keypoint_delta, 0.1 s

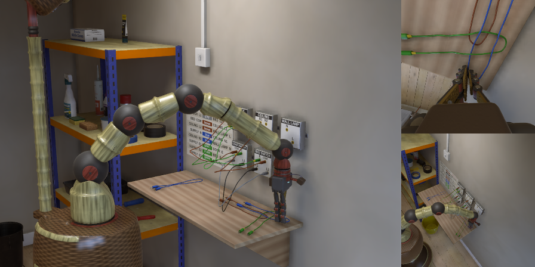R 314 827 1969, 1 100 0, 52 0 85, 3. Base. Camera 854, 0 24 97, 100 0 0

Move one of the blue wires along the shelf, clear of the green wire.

R493458489502500505497500497 B500500500
